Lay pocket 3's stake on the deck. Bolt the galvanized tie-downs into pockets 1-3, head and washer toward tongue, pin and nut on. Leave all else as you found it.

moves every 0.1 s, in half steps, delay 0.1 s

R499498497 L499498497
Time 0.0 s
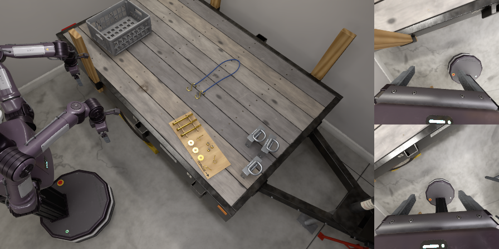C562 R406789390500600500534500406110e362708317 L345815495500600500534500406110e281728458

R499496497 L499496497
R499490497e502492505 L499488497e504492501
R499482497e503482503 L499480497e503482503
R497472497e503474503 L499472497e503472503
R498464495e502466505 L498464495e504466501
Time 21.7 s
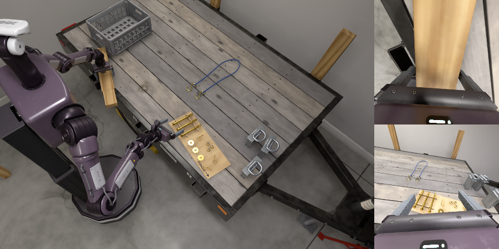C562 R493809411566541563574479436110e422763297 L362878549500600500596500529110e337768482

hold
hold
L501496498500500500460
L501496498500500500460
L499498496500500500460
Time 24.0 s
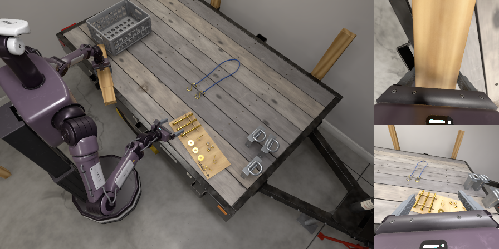C562 R493808411566541563574479436110e422763297 L362870549500600499596500529092e332772478

L501492498502502501500
hold
L506492494502500501500
L516492491502496501500
L530492481500492500500
L545492473501484498500
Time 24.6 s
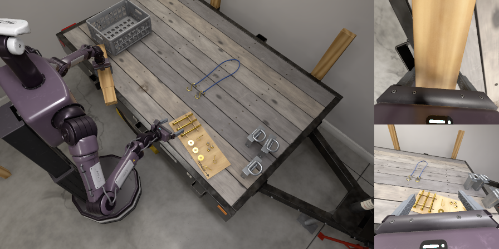C562 R493808412566541563574479436110e422763297 L363870548499600500595501531092e332773477

L556494467501480498500
L560494462500480500500
L562492462500480500500
L564492463500478500500
L563494465500480500500
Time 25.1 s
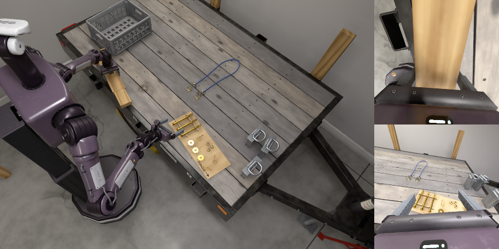C562 R493809411566541563574479436110e422763297 L379870540500600500587500548092e338777470

L563494465501480498500
L556494467500482500500
L546496472500484500500
L532506481501490498500
L514520490501496498500
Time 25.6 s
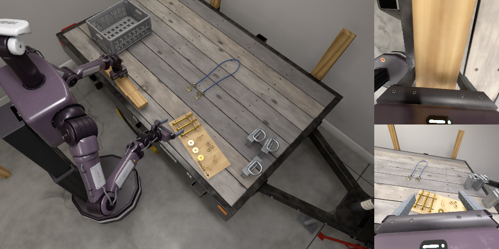C562 R493809411566541563574479436110e422763297 L395871531500600500576501565092e346778465

L501522496
L499518497
L498510499500500500500
L498506499
L498500499
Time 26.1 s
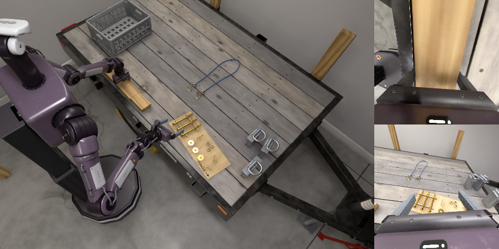C562 R493809411566541563574479436110e422763297 L397878530500600499575500566092e350776468

hold
hold
hold
hold
L499504496500498500518
hold
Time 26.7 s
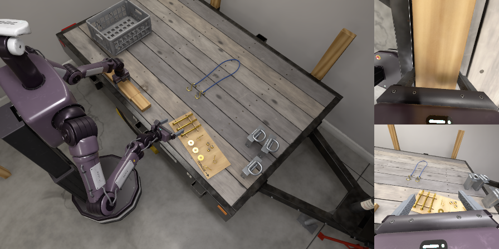C562 R493808411566541563574479436110e422763297 L397878530500600500575500567092e351775469

hold
hold
L498498499
hold
L496492499
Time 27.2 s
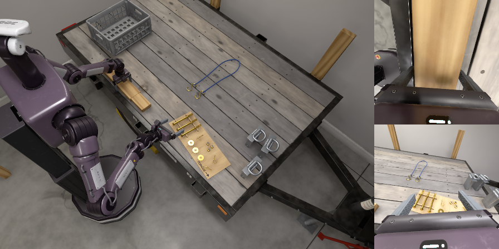C562 R493809411566541563574479436110e422763297 L397879530500600500574500567110e351775469

L498484499
L499468497e484510492
L499448497
L496436499
L499434497
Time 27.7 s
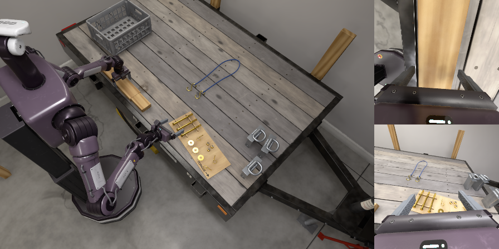C562 R493809411566541563574479436110e422763297 L397870530500600500574500567110e347778466

L499444497
L498462499
L498480499
hold
hold
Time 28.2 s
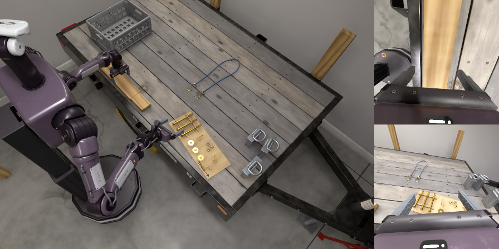C562 R493809411566541563574479436110e422763297 L397859530500600500574500567110e344780461

L499498497
hold
hold
L505496498500504500500
L530488487498520499500
L574474469495548496500
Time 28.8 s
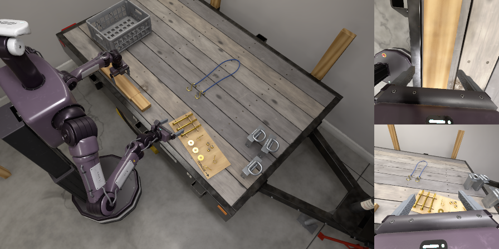C562 R493809411566541563574479436110e422763297 L397859529500600500575500566110e345780461

L615454449494578494500
L643432435496604494500
L646416428499618496500
L634408430504622495500
L610410439505614498500
